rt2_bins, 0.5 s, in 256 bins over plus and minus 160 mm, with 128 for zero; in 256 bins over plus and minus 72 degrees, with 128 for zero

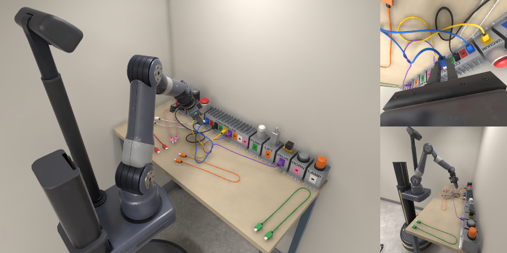R 531 168 140, 43 -13 -89, 37 93 4, 17. Base. Camera -222 -645 939, 52 61 -60, 75 -66 -3

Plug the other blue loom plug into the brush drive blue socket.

0 136 170 124 128 129 140 255 128 128 128
